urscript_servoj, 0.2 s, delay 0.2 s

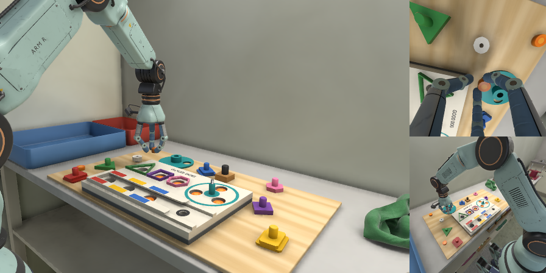R joints -18 27 89 -4 53 35, 500 163 852, 1 1 -100, 97 -26 0, 23, tips 0 -18 146, 18 10 146, -18 10 147. Torso joints 164. Base. Camera -139 -562 1130, 76 60 -24, 62 -78 3
servoj([-0.3077, 0.4794, 1.5519, -0.0694, 0.9183, 0.6045])
rq_move(213)
set_thumb([0.000, -0.018, 0.146])
set_index([0.018, 0.010, 0.146])
set_middle([-0.018, 0.010, 0.147])
set_torso([0.164])
set_base([0.000, 0.000, 0.0000])

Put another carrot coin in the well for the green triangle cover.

servoj([-0.2517, 0.2807, 1.9118, -0.0667, 0.7634, 0.3978])
rq_move(220)
set_thumb([0.000, -0.017, 0.146])
set_index([0.015, 0.009, 0.146])
set_middle([-0.016, 0.009, 0.146])
set_base([0.000, 0.000, 0.0001])
